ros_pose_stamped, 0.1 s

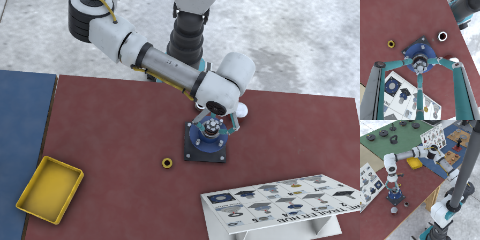R 492 141 152, 0 0 -100, -56 83 0, 49, tips 0 -31 199, 27 16 199, -27 16 199. Base. Camera 942 42 1116, -42 0 -91, -19 98 9
pose: {position: {x: 0.4921, y: 0.1413, z: 0.1516}, orientation: {x: 0.295, y: -0.955, z: 0.000, w: 0.000}}
gripper: {position: 0.0494}
thumb: {thumb_x: 0.0000, thumb_y: -0.0313, thumb_z: 0.1993}
index: {index_x: 0.0266, index_y: 0.0155, index_z: 0.1991}
middle: {middle_x: -0.0270, middle_y: 0.0155, middle_z: 0.1991}
base: {forward: 0.0000, left: 0.0000, turn_left: 0.000}

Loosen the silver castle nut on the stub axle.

pose: {position: {x: 0.4923, y: 0.1414, z: 0.1518}, orientation: {x: 0.133, y: -0.991, z: -0.001, w: 0.001}}
gripper: {position: 0.0296}
thumb: {thumb_x: 0.0000, thumb_y: -0.0203, thumb_z: 0.1992}
index: {index_x: 0.0166, index_y: 0.0095, index_z: 0.1991}
middle: {middle_x: -0.0170, middle_y: 0.0095, middle_z: 0.1991}
base: {forward: 0.0000, left: -0.0001, turn_left: 0.000}
